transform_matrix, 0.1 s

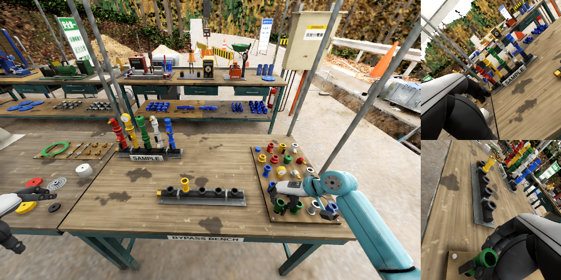R 416 -322 62, 0 0 -100, 71 70 0, 25, tips 15 25 124, 24 65 126, 6 66 125. L 373 389 229, 26 -2 -97, -96 10 -26, 96, tips 15 12 123, 21 -106 124, 4 -106 125. Base. Head -8 38. Camera 135 -12 619, 78 -11 -61, -14 -99 0
right matrix: -0.705 0.709 -0.002 0.416 0.709 0.705 0.002 -0.322 0.002 0.000 -1.000 0.062; gripper: 0.025; thumb: 0.015 0.025 0.124; index: 0.024 0.065 0.126; middle: 0.006 0.066 0.125
left matrix: -0.102 -0.961 0.257 0.373 -0.995 0.100 -0.023 0.389 -0.004 -0.258 -0.966 0.229; gripper: 0.096; thumb: 0.015 0.012 0.123; index: 0.021 -0.106 0.124; middle: 0.004 -0.106 0.125
base: 0.000 0.000 0.000
head: -0.139 0.661

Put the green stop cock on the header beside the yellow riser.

right matrix: -0.699 0.715 -0.002 0.428 0.715 0.699 0.002 -0.293 0.002 0.000 -1.000 0.094; gripper: 0.010; thumb: 0.016 0.038 0.121; index: 0.023 0.057 0.124; middle: 0.006 0.060 0.123
left matrix: -0.102 -0.961 0.257 0.373 -0.995 0.100 -0.023 0.389 -0.003 -0.258 -0.966 0.229
head: -0.138 0.661
